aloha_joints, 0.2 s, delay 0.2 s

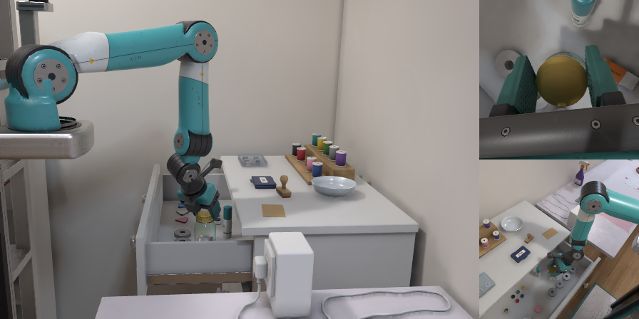R joints -32 73 116 -21 -42 145, 561 199 768, 33 52 -79, 84 -54 0, 49. Torso joints 757. Camera 506 -1083 1229, 11 97 -24, 99 -11 2
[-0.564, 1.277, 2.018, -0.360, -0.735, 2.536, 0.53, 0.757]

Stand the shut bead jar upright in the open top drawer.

[-0.562, 1.307, 1.994, -0.363, -0.740, 2.532, 0.42, 0.757]
